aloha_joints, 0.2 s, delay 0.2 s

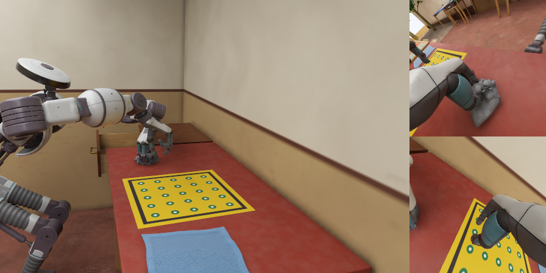R joints -4 114 54 120 82 -60 47, 721 -292 928, 0 0 -100, 99 15 0, 17, tips 21 31 153, 23 84 155, 8 54 93. L joints 122 27 -73 102 105 -81 -41, 655 -78 830, 6 10 -99, 42 90 12, 18, tips 22 -41 151, 29 -80 153, 6 -81 153. Torso joints 208. Base. Camera 656 -1689 1379, 18 95 -26, 98 -18 4
[2.123, 0.467, -1.283, 1.781, 1.831, -1.407, -0.714, 0.15, 0.022, -0.041, 0.151, 0.029, -0.080, 0.153, 0.006, -0.081, 0.153, -0.073, 1.998, 0.935, 2.090, 1.433, -1.040, 0.825, 0.15, 0.021, 0.031, 0.153, 0.023, 0.084, 0.155, 0.008, 0.054, 0.093, 0.208, 0.000, 0.000, 0.000]

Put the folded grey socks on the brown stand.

[2.121, 0.474, -1.278, 1.778, 1.837, -1.413, -0.722, 0.01, 0.022, -0.046, 0.150, 0.029, -0.074, 0.152, 0.006, -0.078, 0.153, -0.073, 1.999, 0.935, 2.089, 1.433, -1.039, 0.825, 0.14, 0.021, 0.031, 0.153, 0.023, 0.084, 0.155, 0.008, 0.054, 0.093, 0.207, 0.000, 0.000, 0.000]
